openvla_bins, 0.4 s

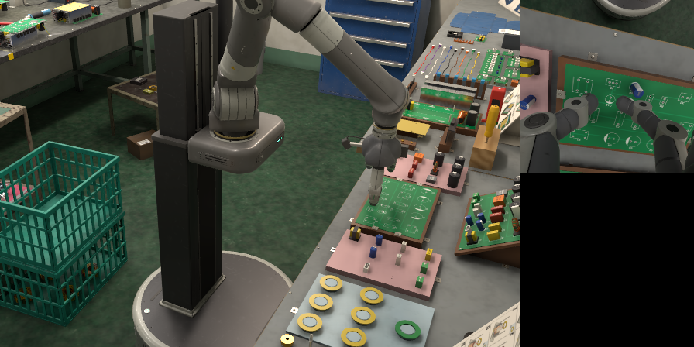R 306 51 1554, -2 85 52, 26 -50 83, 23, tips 0 -24 176, 30 124 158, 0 22 178, -30 124 158. Base. Camera 881, 3 -87 -49

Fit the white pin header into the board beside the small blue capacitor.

117 149 83 123 207 174 39 128 128 128 128 128 128 128 128 128 128 128 128 128 128 128
